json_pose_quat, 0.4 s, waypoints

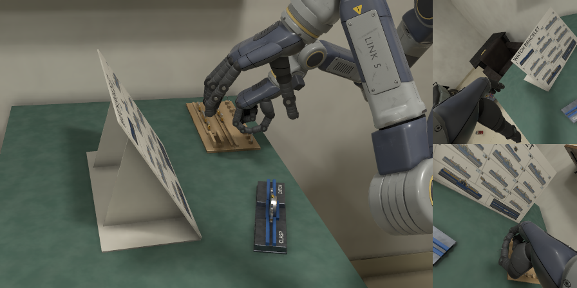R 476 -136 87, 1 -4 -100, 99 13 0, 0, tips 18 39 107, 20 51 108, 7 45 63, -10 43 56, -22 42 51. L 437 321 342, 0 0 -100, -100 0 0, 96, tips 15 12 123, 21 -106 124, 4 -106 125, -13 -107 122, -28 -104 102. Base. Camera 370 1132 676, 13 -89 -44, -99 -16 3
{"right": {"position": [0.476, -0.136, 0.087], "rotation": [0.014, 0.659, 0.752, -0.012], "gripper": 0.000, "thumb": [0.018, 0.039, 0.107], "index": [0.020, 0.051, 0.108], "middle": [0.007, 0.045, 0.063], "ring": [-0.010, 0.043, 0.056], "little": [-0.022, 0.042, 0.051]}, "left": {"position": [0.437, 0.321, 0.342], "rotation": [0.000, -0.707, 0.707, -0.001], "gripper": 0.096, "thumb": [0.015, 0.012, 0.123], "index": [0.021, -0.106, 0.124], "middle": [0.004, -0.106, 0.125], "ring": [-0.013, -0.107, 0.122], "little": [-0.028, -0.104, 0.102]}, "base": [0.000, 0.000, 0.000]}

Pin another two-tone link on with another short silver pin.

{"right": {"position": [0.451, -0.039, 0.087], "rotation": [0.012, 0.589, 0.808, -0.010], "thumb": [0.019, 0.042, 0.105], "index": [0.020, 0.048, 0.106], "middle": [0.007, 0.044, 0.065], "ring": [-0.010, 0.042, 0.058], "little": [-0.021, 0.041, 0.053]}, "left": {"rotation": [0.000, -0.707, 0.707, 0.001]}}
